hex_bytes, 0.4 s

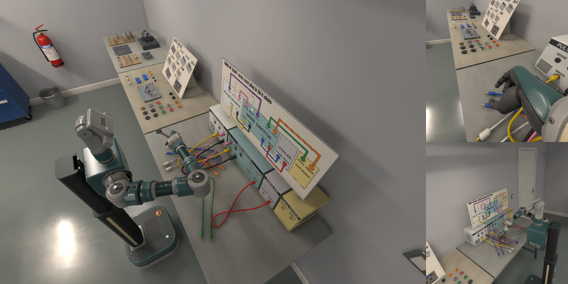R -287 975 847, -51 85 16, 26 -3 97, 18, tips 15 23 124, 15 70 125, 7 43 74, -10 40 66, -21 39 60. Base. Camera 1979, 0 76 65, 100 -1 0

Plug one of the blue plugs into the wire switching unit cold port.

6BF831B9196384A5CFCE5800800800800800800800800800800800800800800800800800800
